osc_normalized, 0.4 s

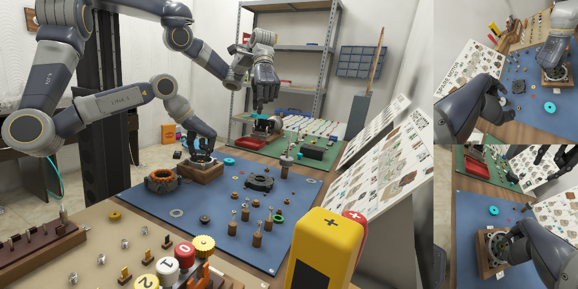R 370 -11 58, 0 0 -100, 66 75 0, 8, tips 15 30 125, 16 61 126, 7 44 64, -10 42 58, -22 41 52. L 469 146 204, -1 0 -100, -59 81 0, 26, tips 15 -19 124, 15 -75 126, 7 -43 74, -10 -40 66, -22 -39 59. Base. Camera 764 -585 332, -49 82 -32, 85 53 6

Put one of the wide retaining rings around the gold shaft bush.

[-0.004, 0.002, 0.043, 0.000, 0.000, 0.000, 0.76, -0.001, -0.001, -0.007, -0.005, 0.018, -0.008, 0.000, -0.006, 0.048, 0.001, -0.004, 0.039, 0.003, -0.015, 0.033, 0.541, 0.059, -0.107, -0.002, -0.009, 0.067, 0.45, 0.000, 0.000, 0.000, 0.000, 0.000, 0.000, 0.000, 0.000, 0.000, 0.000, 0.000, 0.000, 0.000, 0.000, 0.000, 0.000, 0.000, 0.000]
